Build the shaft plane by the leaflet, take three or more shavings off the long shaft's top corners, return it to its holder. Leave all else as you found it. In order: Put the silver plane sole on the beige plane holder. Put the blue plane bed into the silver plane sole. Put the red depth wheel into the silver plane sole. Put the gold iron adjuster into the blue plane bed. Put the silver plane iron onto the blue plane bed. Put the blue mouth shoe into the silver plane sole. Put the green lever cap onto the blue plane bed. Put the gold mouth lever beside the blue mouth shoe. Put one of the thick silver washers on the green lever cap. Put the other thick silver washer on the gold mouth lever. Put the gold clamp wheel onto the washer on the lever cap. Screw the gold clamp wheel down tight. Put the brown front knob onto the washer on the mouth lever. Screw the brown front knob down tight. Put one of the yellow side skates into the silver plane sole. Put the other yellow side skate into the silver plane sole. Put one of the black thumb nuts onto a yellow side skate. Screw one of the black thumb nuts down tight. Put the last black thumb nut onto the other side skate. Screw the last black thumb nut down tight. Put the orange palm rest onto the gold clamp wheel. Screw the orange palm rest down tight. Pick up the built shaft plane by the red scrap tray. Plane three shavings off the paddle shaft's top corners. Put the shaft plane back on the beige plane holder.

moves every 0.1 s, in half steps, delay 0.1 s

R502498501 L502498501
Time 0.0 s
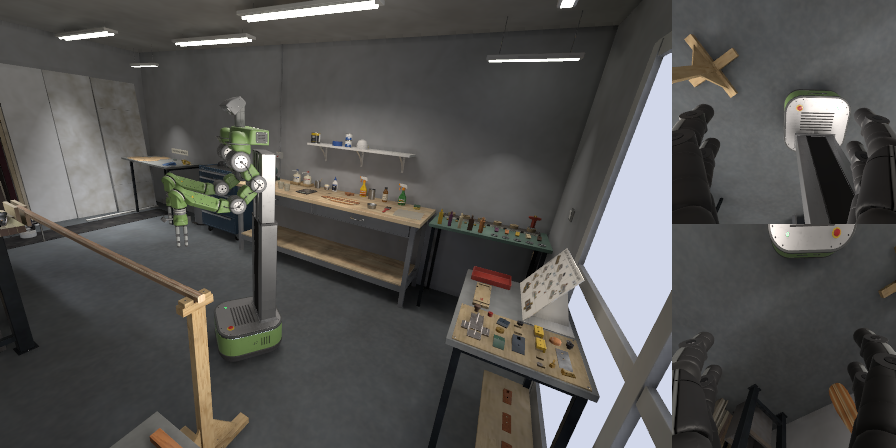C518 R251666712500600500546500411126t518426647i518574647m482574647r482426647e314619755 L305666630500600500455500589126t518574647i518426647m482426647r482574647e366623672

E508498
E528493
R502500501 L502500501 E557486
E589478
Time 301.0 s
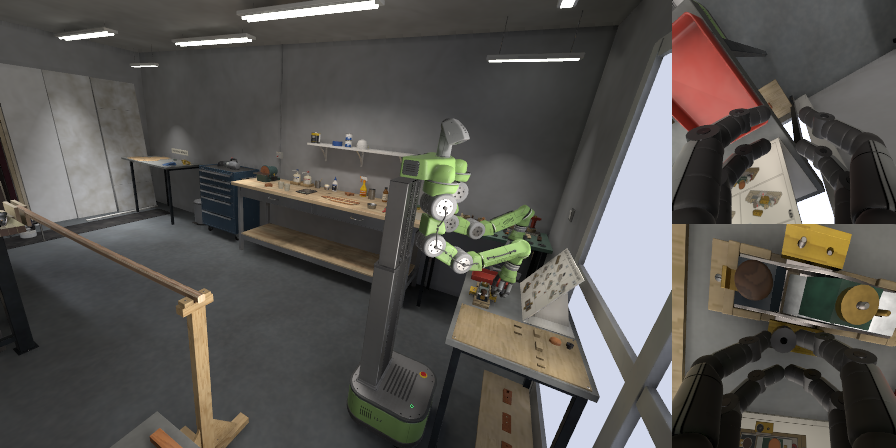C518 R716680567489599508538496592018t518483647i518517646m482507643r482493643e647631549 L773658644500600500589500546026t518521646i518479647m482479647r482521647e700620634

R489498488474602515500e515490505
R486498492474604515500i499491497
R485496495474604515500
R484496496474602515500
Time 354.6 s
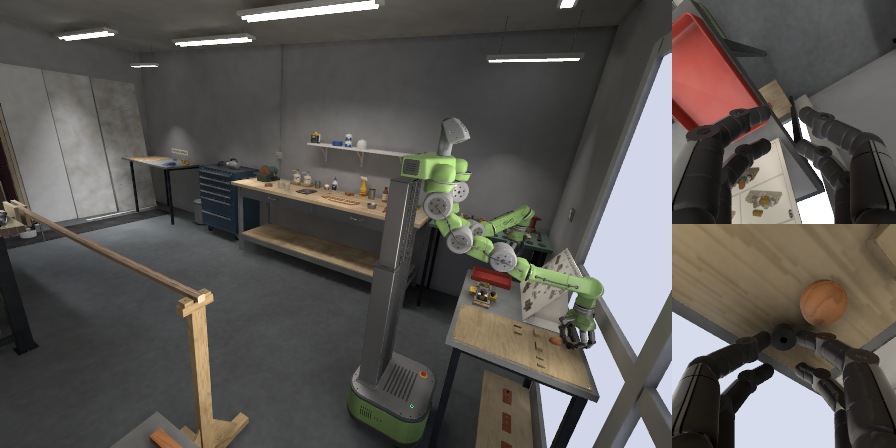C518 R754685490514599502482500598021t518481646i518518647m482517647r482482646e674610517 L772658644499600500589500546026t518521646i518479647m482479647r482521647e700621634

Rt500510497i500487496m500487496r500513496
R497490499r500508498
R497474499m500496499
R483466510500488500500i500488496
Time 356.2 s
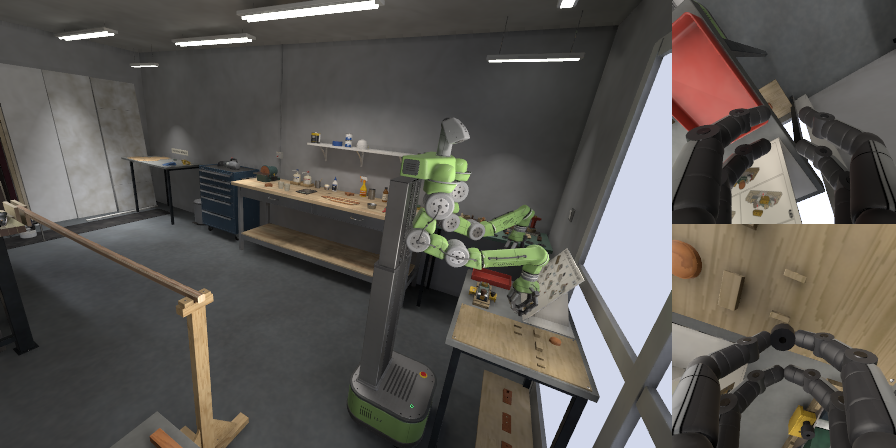C518 R712671526501600502400501507018t518482646i518516646m482506643r482493643e636618538 L772658644499600500589501546026t518521646i518479647m482479647r482521647e701621634

R436486578502426508500e458512519
R445486582502426508500e468506516
R453488587504426507500e480504514
R461486594507426508500e492500514
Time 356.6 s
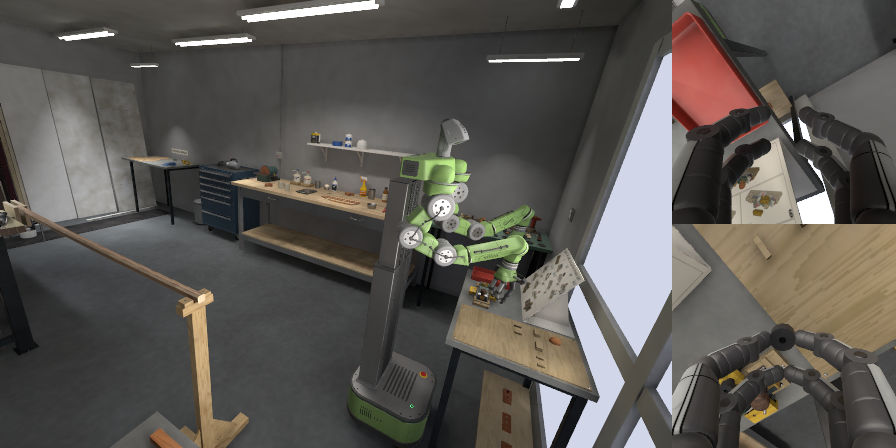C518 R698668543496600501412497453018t518482646i518516646m482506643r482493643e625620543 L772658644499600500589501546026t518521646i518479647m482479647r482521647e701621634

R469486599507426508500e503494514
R475486602507426508500e510486517
R478486602508426507500e515476519 Le500502500
R481500592510436506500
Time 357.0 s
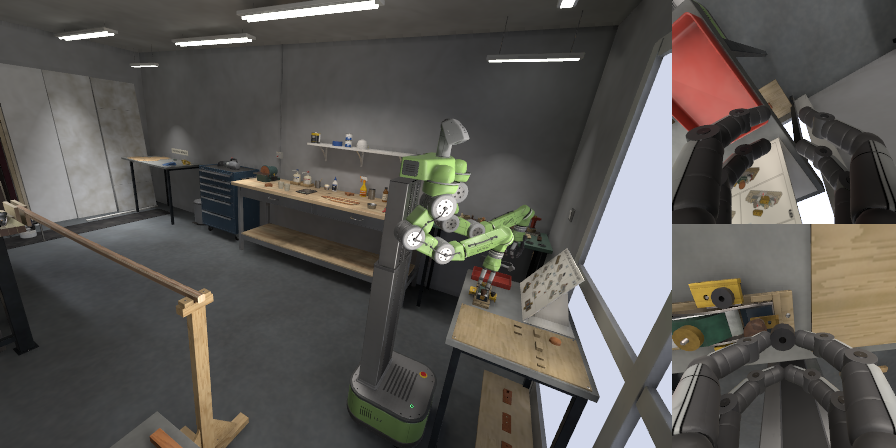C518 R691665564490599501450496414018t518482646i518516646m482506643r482493643e624619546 L772658644499600500589500546026t518521646i518479647m482479647r482521647e701621634

R483524572507450505500
R489542545506466503500
R493550520
R496538505
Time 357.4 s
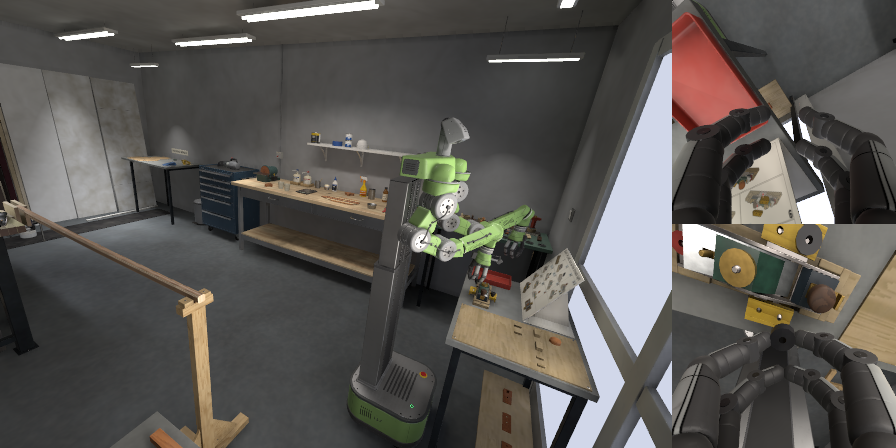C518 R689669580486599501486499401018t518482646i518516646m482506643r482493643e627619550 L772658644500600500589500546026t518521646i518479647m482479647r482521647e701622634

R497516499
hold
hold
R495502499500500496500
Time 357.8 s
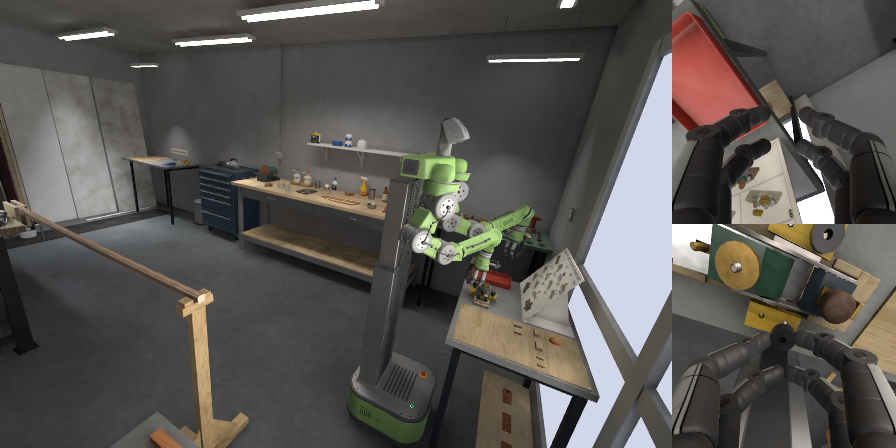C518 R688674580486599502487500401018t518482646i518516646m482506643r482493643e627622550 L772658644500600500589500546026t518521646i518479647m482479647r482521647e701622634

R494506497499500494500
R494508497499500494500
R496510498500500496500
R496514498
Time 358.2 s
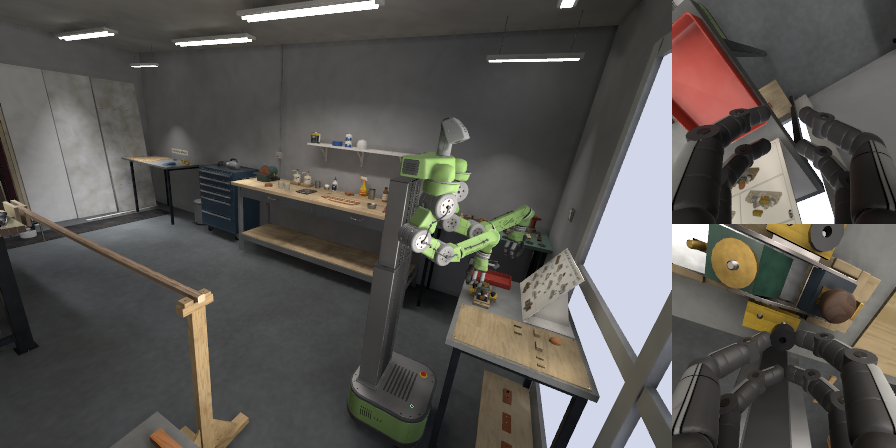C518 R688676580489599501487500401018t518482646i518516646m482506643r482493643e624624549 L772658644499600500589500546026t518521646i518479647m482479647r482521647e701622634

R497514499
hold
hold
hold
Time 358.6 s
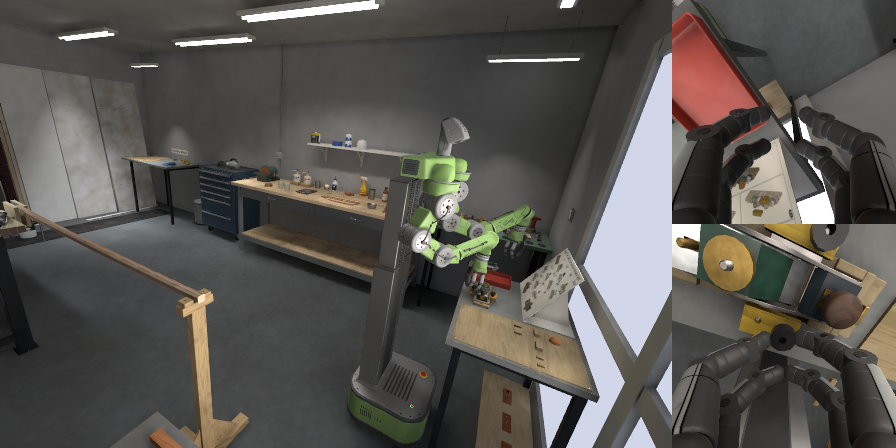C518 R688678580490599501487500401018t518482646i518516646m482506643r482493643e624625549 L772658644499600500589500546026t518521646i518479647m482479647r482521647e701622634

hold
hold
R496502498
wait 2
R498500504498530497500
R501500509497560495500t501507498i500490497m500499500r500501500
R501502511498578488500m500501500
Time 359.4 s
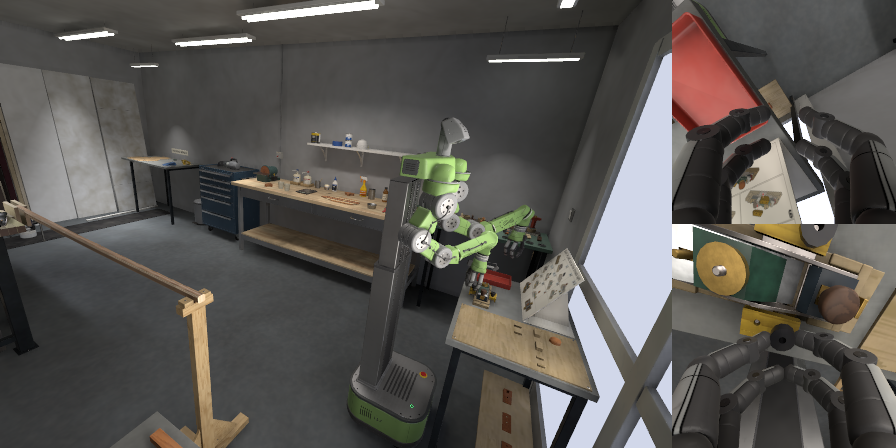C518 R688678580492600502472499404017t518482646i518516646m482506643r482493643e623626548 L772658644500600500589500546026t518521646i518479647m482479647r482521647e701622634

R501502511498588480500i500491497r500500501
R503502510500592477500t500506498
R507502508504592475500
R507502505508592474500i500492497
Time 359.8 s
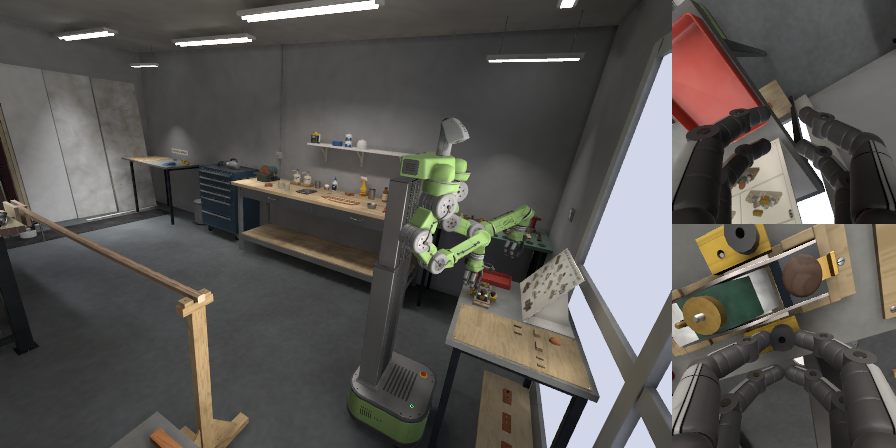C518 R689679583508600502420507441018t518482646i518516646m482508643r482492644e619633547 L772658644500600500589500546026t518521646i518479647m482479647r482521647e701622634

R506500503511592475500r500500499
R510498501517590481500
R511498499522590485500
R511496496522590485500
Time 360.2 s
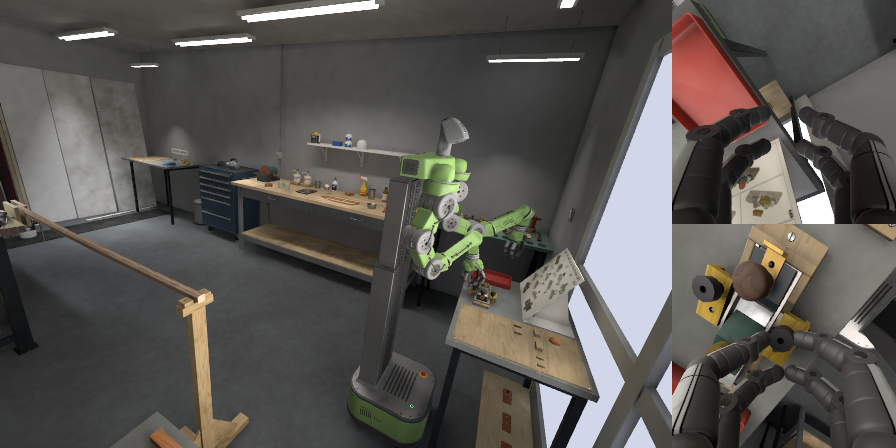C518 R692679584524597501403524506018t518481647i518515645m482508643r482492643e614639545 L772658644499600500589500546026t518521646i518479647m482479647r482521647e701622634

R510496494522590485500i500494499r500499500
R508496491523590487500
R506498490523588487500
R503500489519580489500
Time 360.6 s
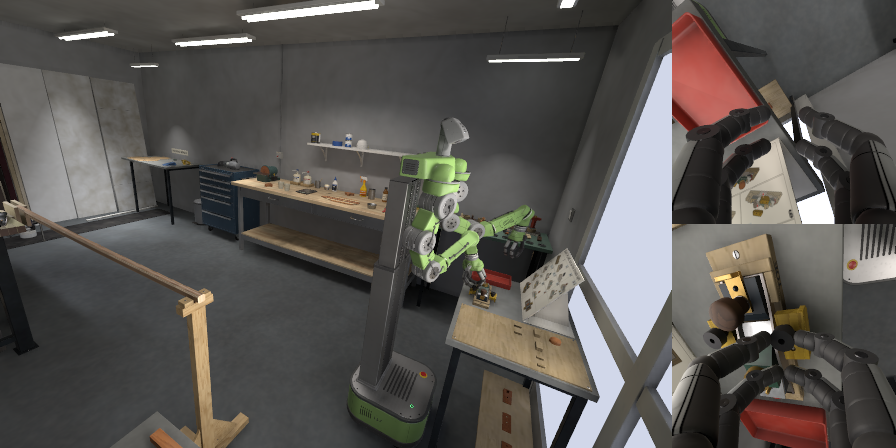C518 R695678583533594497433526569019t518482647i518516645m482508643r482491643e613642544 L772658644500600500589500546026t518521646i518479647m482479647r482521647e701622634

R503500489516566491500
R500500493510540494500
hold
hold
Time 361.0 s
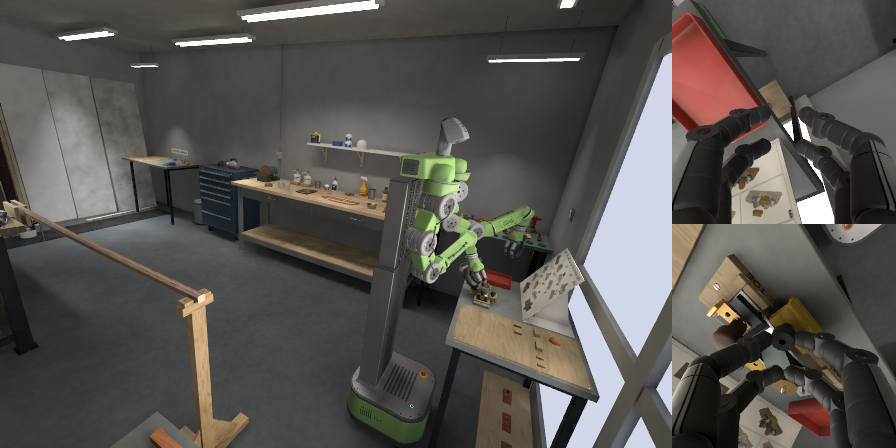C518 R696677581536593492467521592018t518482646i518517646m482508643r482491643e613644544 L772658644500600500589500546026t518521646i518479647m482479647r482521647e701622634

hold
Rt500503499i500496499
Rt500499500i500499500
Ri500501500m500501500r500499500
Rt500498500i500501500m500502500r500498500
Rt500498500i500502500m500503500r500497500
Rt500498500i500502500m500503500r500497500
Rt500499500
hold
R497500502495482503500m500505501r500496501
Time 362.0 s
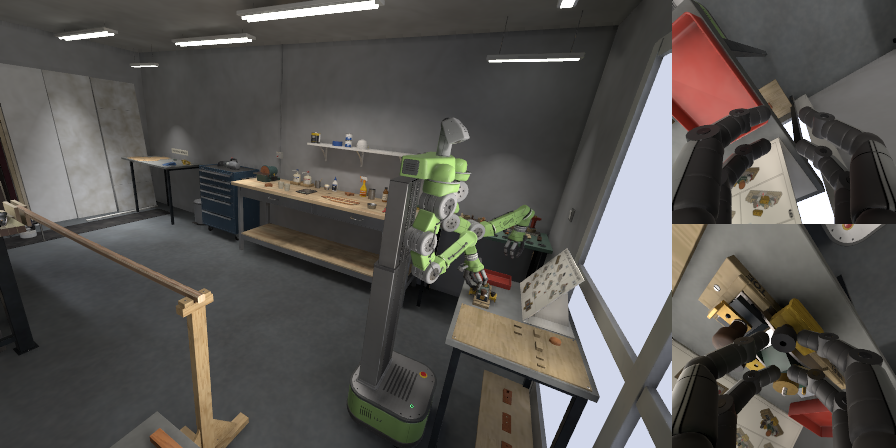C518 R696678581536593492467521592025t518479646i518520646m482511643r482488643e613644544 L772658644500600500589500546026t518521646i518479647m482479647r482521647e701622634

R494500506488450507500m500507502r500494502
R491500508481424511500m500508503r500493503
R488500507477406513500m500506502r500494502
R488500507476396514500t500499500i500501501m500504502r500496502
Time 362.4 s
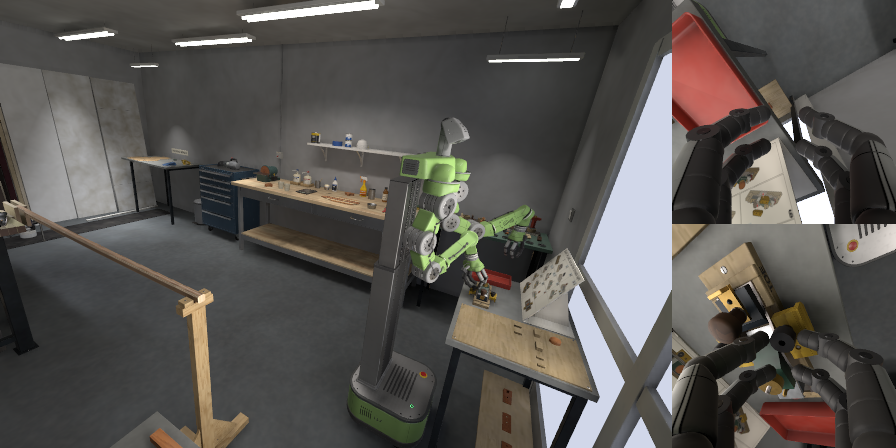C518 R695678582534594496438526574025t518479646i518520646m482517644r482483645e613643544 L772658644500600500589500546026t518521646i518479647m482479647r482521647e701622634

R485500506474394515500m500503501
R483502503473394513500
R483502498474396515500r500499500
R484502496474396515500
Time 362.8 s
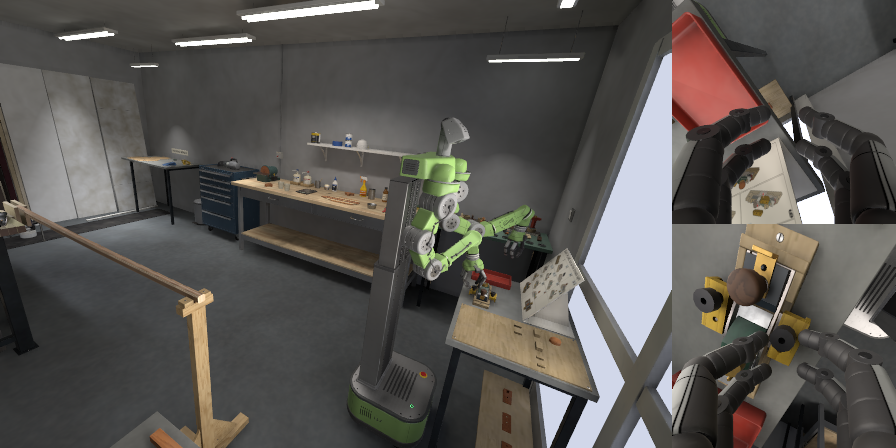C518 R692678584524597500403524502027t518478646i518522647m482521646r482479647e614640545 L772658644499600500589500546026t518521646i518479647m482479647r482521647e701622634

R485500495474394515500
R486500492474394515500
R489500488474394515500
R490500487474394515500
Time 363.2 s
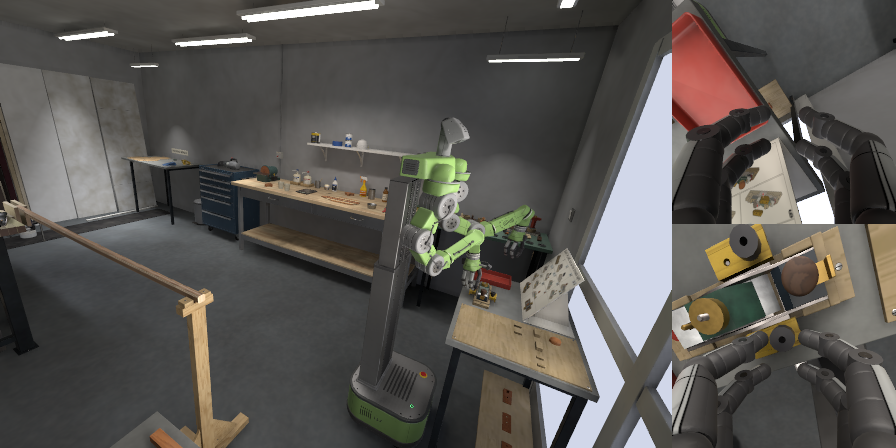C518 R689679582514599496431506428027t518478646i518522647m482521646r482478646e616635546 L772658644500600500589500546026t518521646i518479647m482479647r482521647e701622634

R492500486474394515500
R496500484474394515500
R498498485476396514500
R500498488476400514500
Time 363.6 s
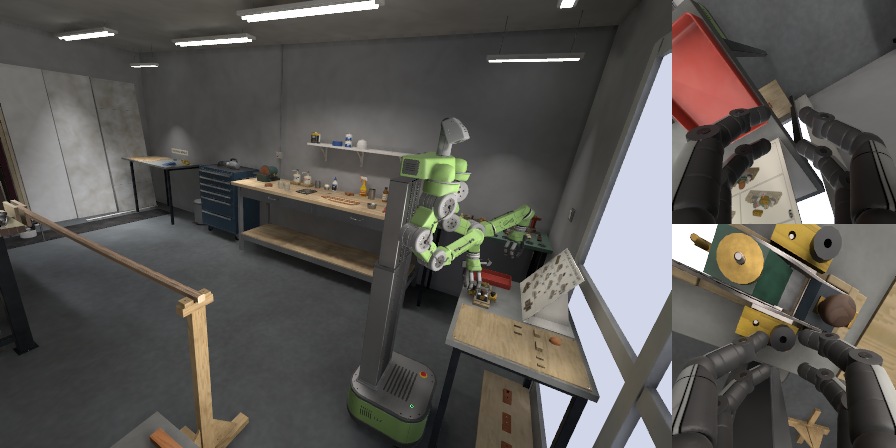C518 R688679579510598485504484401027t518478646i518522647m482521646r482478646e617629547 L772658644500600500589500546026t518521646i518479647m482479647r482521647e701622634

R503498489477410513500
R502498492484436509500
R500498496493472504500
hold
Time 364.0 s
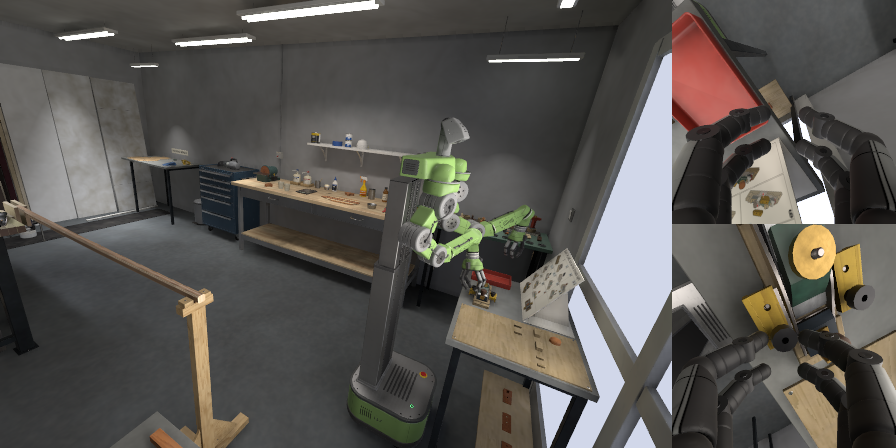C518 R689679577513596477564474428027t518478646i518522647m482521646r482478646e617625547 L772658644500600500589500546026t518521646i518479647m482479647r482521647e701622634

hold
Rt500502500i500497500m500498500r500502500
Rt500505500i500494500m500496500r500505500
hold
Rt500505500i500499499m500496500r500505500
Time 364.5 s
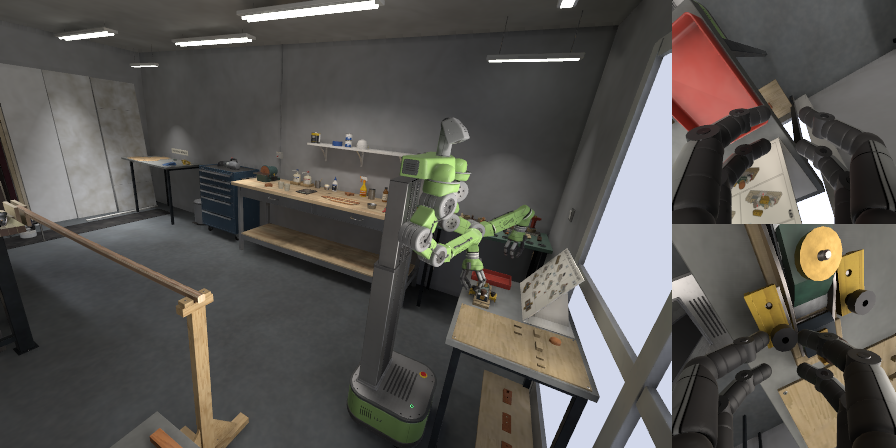C518 R689679576513596476566473429024t518480646i518520647m482520646r482480646e617625547 L772658644500600500589500546026t518521646i518479647m482479647r482521647e701622634

Rt500499500i500500499m500496500r500505500
Rt500502499i500496499m500499500r500501500
Rt500505498i500490497m500495498r500505498
Rt500508497i500486496m500492497r500508496
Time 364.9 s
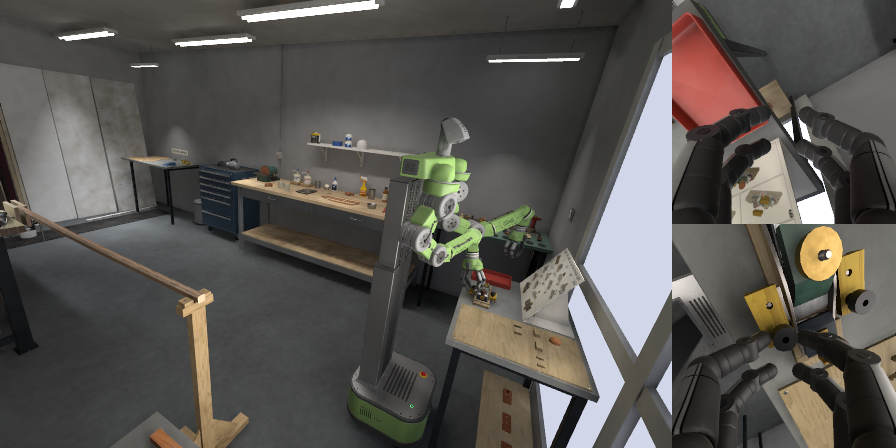C518 R689679576513596476566474429023t518481647i518520647m482516646r482485647e617625547 L772658644500600500589500546026t518521646i518479647m482479647r482521647e701622634

R498498501502504499500
R496498505509532495500t501508497r500505498e500496500
R493500508516566488500
R493500511522588485500
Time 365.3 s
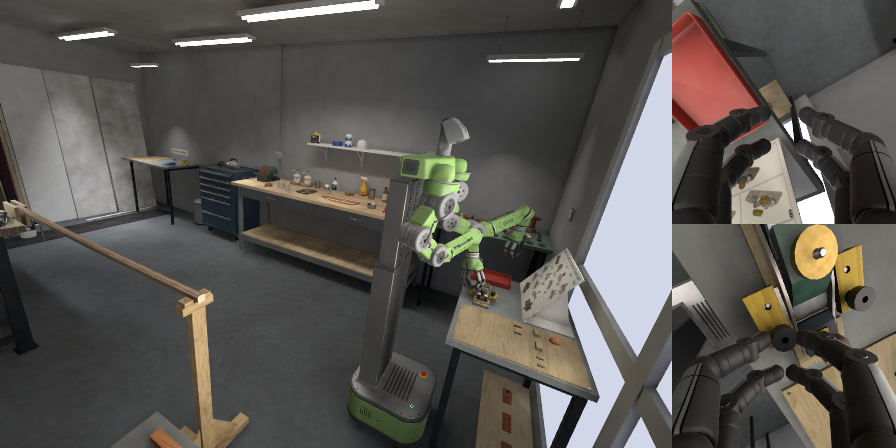C518 R688679577512597478558475422020t518482646i518518647m482508644r482492643e617624547 L772658644499600500589501546026t518521646i518479647m482479647r482521647e701622634

R495500512526600485500
R499500514526606485500
R499500514526606485500
R502500512526606485500
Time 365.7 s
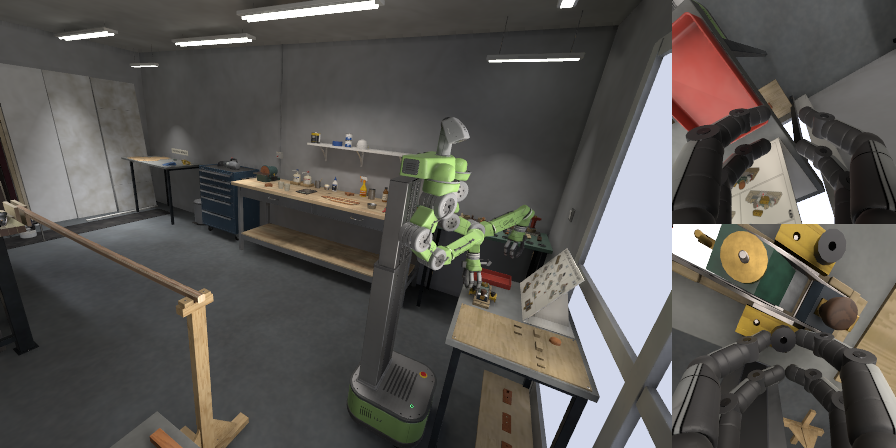C518 R688679580510599487488489401018t519482646i518517647m482508643r482493643e617629547 L772658644499600500589501546026t518521646i518479647m482479647r482521647e701622634

R504500511526606485500
R506498510526606485500
R509498508528606484500
R510496506527606482500i501491498
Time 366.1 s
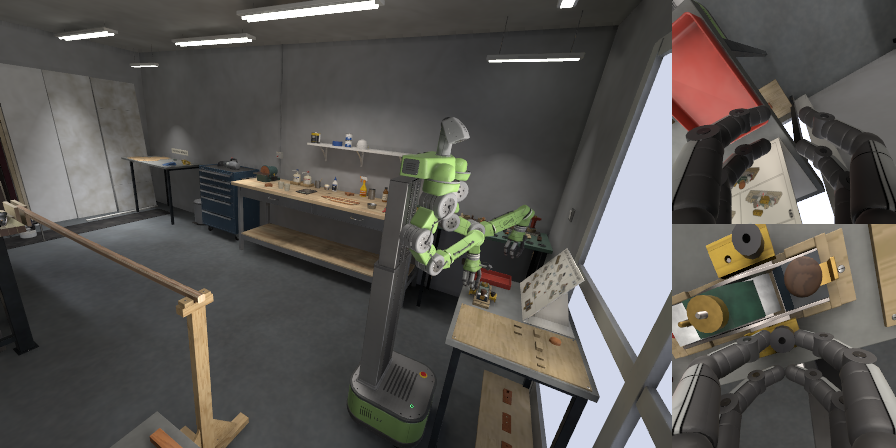C518 R689679583515599497420511440018t519482646i518516646m482508643r482493643e616635546 L772658644500600500589500546026t518521646i518479647m482479647r482521647e701621634

R511496503525606483500
R511496499526608485500
R511496496528606484500
R511496491528606484500
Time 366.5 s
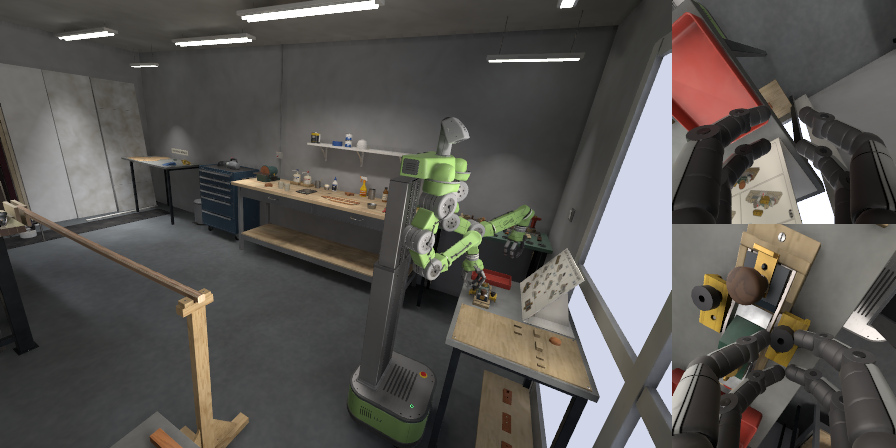C518 R693678584526597500405526519018t519481647i518516646m482508643r482493643e613640545 L772658644500600500589500546026t518521646i518479647m482479647r482521647e701622634

R510496490525606483500i501492498
R506498487525608483500
R504498486526606485500
R501498486524594486500t499509497i501491497
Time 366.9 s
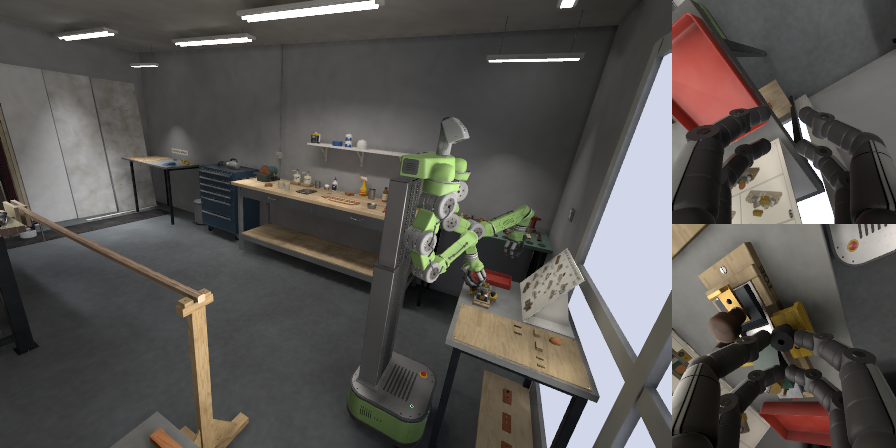C518 R695677582535593493453524585018t519482646i518516646m482508643r482493643e613643544 L772658644500600500589500546026t518521646i518479647m482479647r482521647e701622634

R499500487518578487500i501491497
R498500492511548491500t500508498i501490497
Rt500507498i501489497
Ri501489497
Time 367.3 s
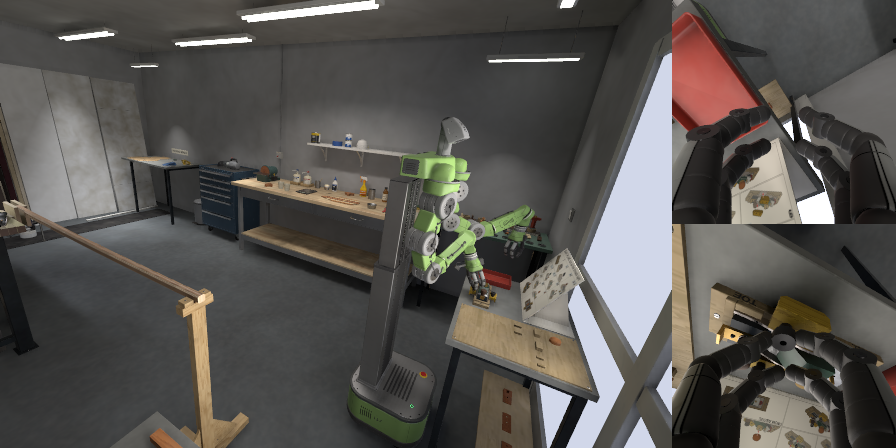C518 R696677579537592486509512599018t518483646i518517647m482508643r482493643e613644545 L772658644500600500589500546026t518521646i518479647m482479647r482521647e701621634

Ri501489497
Rt500505498i501492497
Rt500502499i500497499
Rt500499500i500501500m500501500r500499500
Rt500499500i500501500m500502500r500498500
Rt500498500i500502500m500503500r500497500
R497500499500500500500t500498500i500502500m500503500r500497500
Rt500497500i500504500m500504500r500496500
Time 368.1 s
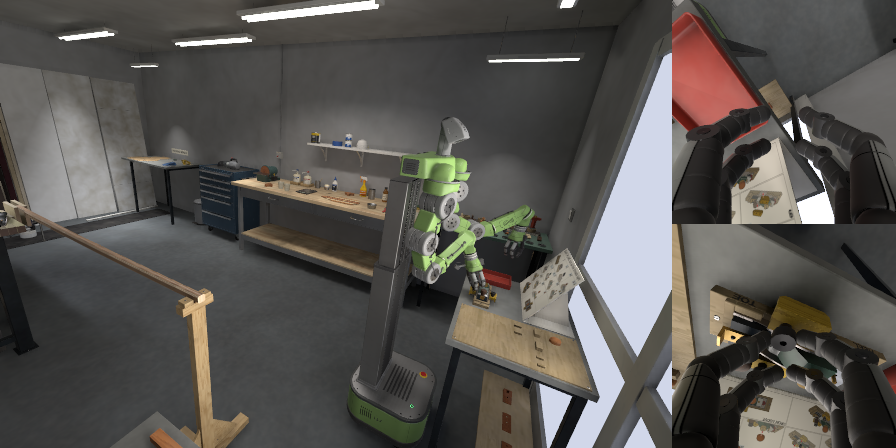C518 R696677579538592486510512599022t518481646i518519647m482510643r482491643e613645545 L772658644500600500589500546026t518521646i518479647m482479647r482521647e701622634

Rt500499500i500503500
Rt500499500i500501500m500506502r500493502
Rm500507502r500492503
R497498499498494501500m500507502r500492503
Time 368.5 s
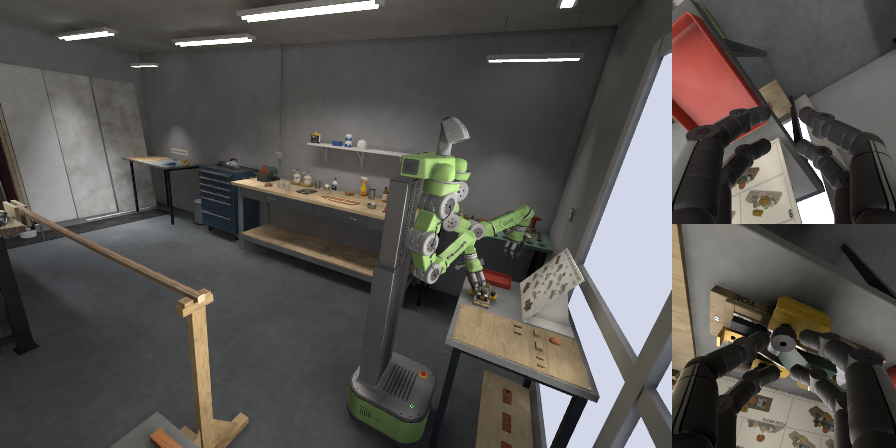C518 R696677579537592486510512599027t518479646i518522647m482514644r482487643e613645545 L772658644500600500589500546026t518521646i518479647m482479647r482521647e701621634

R498498504491466505500m500505502
R498500508484434509500r500497501
R494500510479412512500
R493500511476400514500
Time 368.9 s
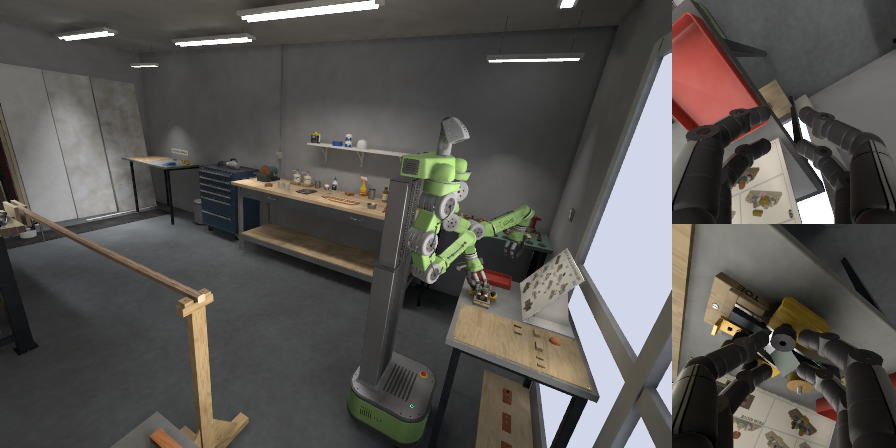C518 R696677580537592489484518597027t518479646i518522647m482521646r482480646e613644545 L772658644499600500589500546026t518521646i518479647m482479647r482521647e701621634

R490500510474396515500
R487502510474394515500
R485502506474394515500
R484500504474394515500
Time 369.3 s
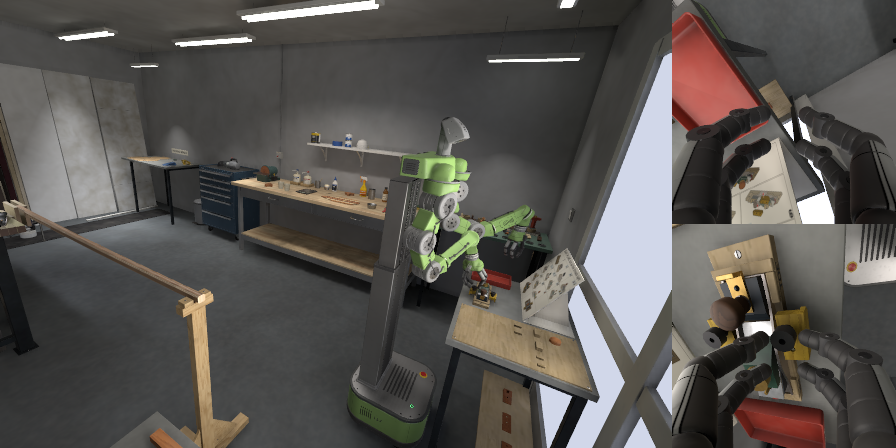C518 R694678583531595498419527553027t518479646i518522647m482521647r482479646e613642544 L772658644500600500589500546026t518521646i518479647m482479647r482521647e701621634

R484502500474394515500
R485502497474394515500
R484502496474394515500
R484502493474392515500
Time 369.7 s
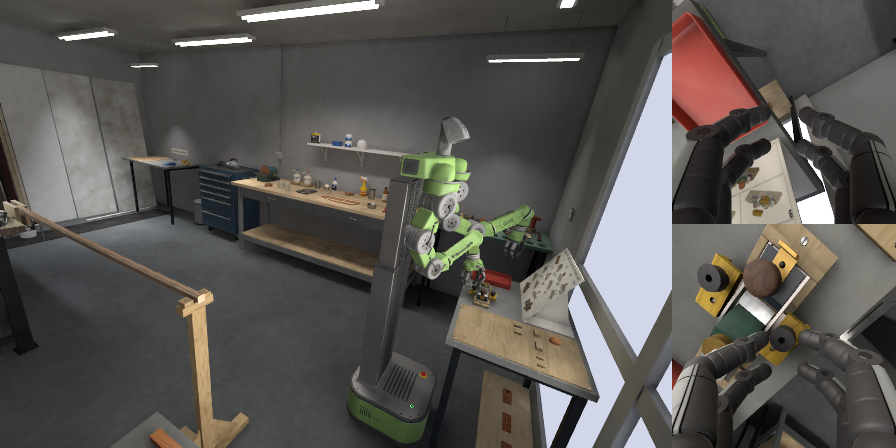C518 R691679583520598500406519473027t518479646i518522647m482521647r482479646e615638545 L772658644500600500589500546026t518521646i518479647m482479647r482521647e701621634

R487500489474392515500
R489500488474394515500
R492500486474394515500
R494500485474392515500
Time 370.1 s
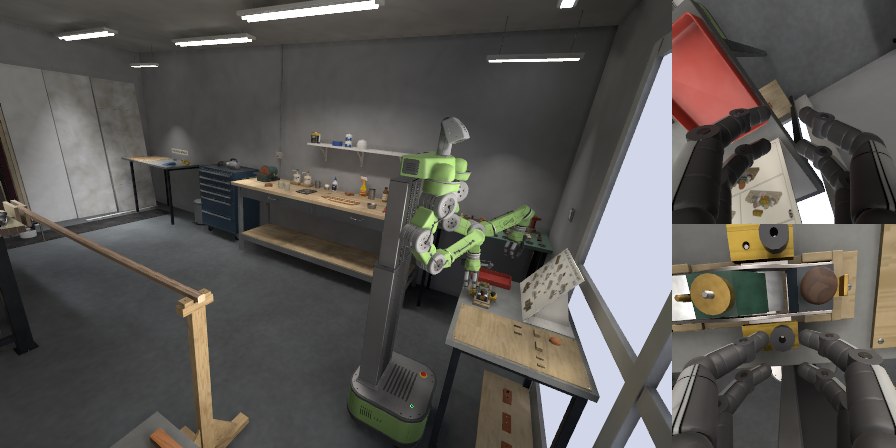C518 R688679581511599492454498411027t518479646i518522647m482521647r482479646e617633547 L772658644500600500589500546026t518521646i518479647m482479647r482521647e701621634

R497498486474394515500
R499498487476396514500
R502498487477404513500
R503496489481420511500
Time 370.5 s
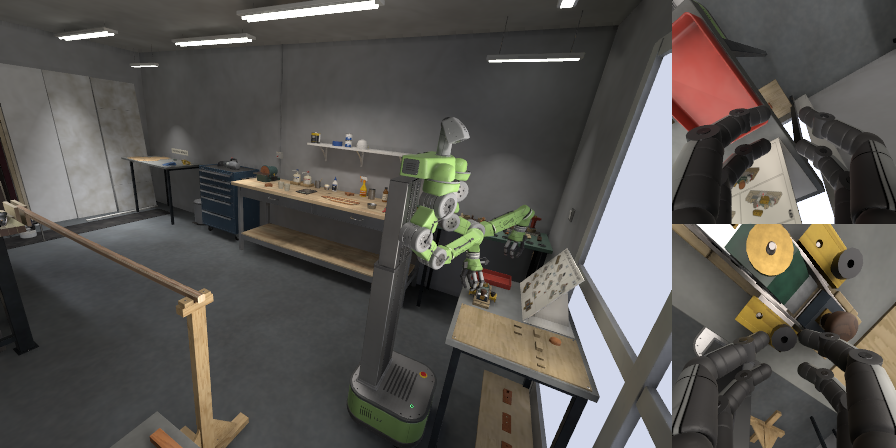C518 R688679578510598481533479408027t518479646i518522647m482521647r482479646e617627547 L772658644499600500589500546026t518521646i518479647m482479647r482521647e701621634

R501498495488454507500
hold
R497500499500498500500
hold
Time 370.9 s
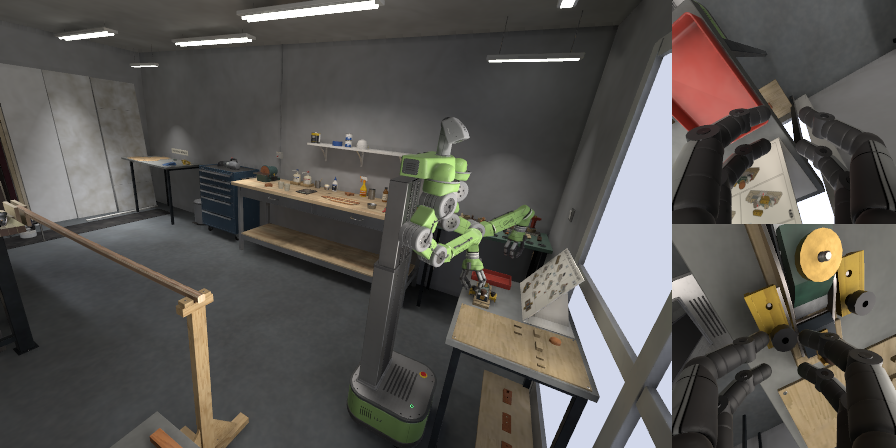C518 R689679577513596476566474430027t518479646i518522647m482521647r482479646e617625548 L772658644500600500589500546026t518521646i518479647m482479647r482521647e701622634

Rt501502500i500496500m500497500r500502500
Rt501504500i500494500m500495500r500505500
Rt500504500m500495500
Rt500504500i500499500m500494500r500505500
